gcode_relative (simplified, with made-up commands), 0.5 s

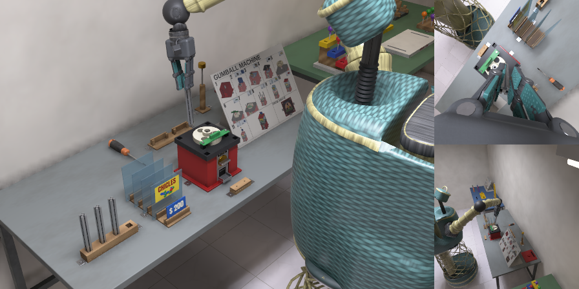R 686 -105 353, -20 12 -97, 95 27 -16, 15. Base. Camera -347 1159 1191, 48 -68 -55, -81 -58 0

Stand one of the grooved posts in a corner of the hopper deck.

G91 G1 X20.1 Y-105.4 Z-11.5 A1.8 B3.6 C-20.9 S0.1
